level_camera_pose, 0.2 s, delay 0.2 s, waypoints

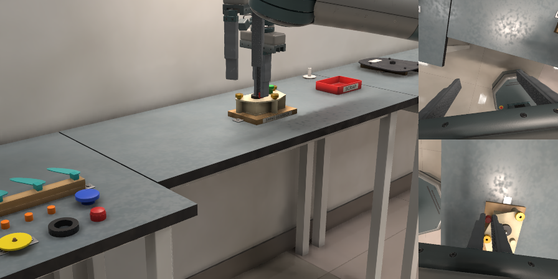R 139 402 1541, 0 100 1, -65 0 76, 14. L 74 262 1216, 0 100 0, 44 0 90, 128. Camera 491, 0 33 94, 100 1 0
R535600635500600501435500576014 L519566554500600500544500590128

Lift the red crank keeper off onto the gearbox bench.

R537619620500600500436500576000
